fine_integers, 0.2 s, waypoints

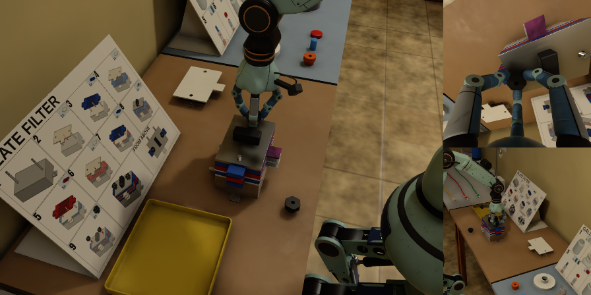R 384 14 128, 0 0 -100, 69 72 0, 28, tips 0 -22 146, 18 10 145, -20 12 146. Camera 177 647 707, 29 -63 -72, -91 -42 0
38354,1386,12817,11764,29110,-31,2792,0,-2216,14558,1836,954,14534,-1963,1204,14602

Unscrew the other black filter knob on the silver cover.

38568,1253,12873,4387,31041,-19,1407,0,108,13331,-932,-449,12698,930,-665,12581
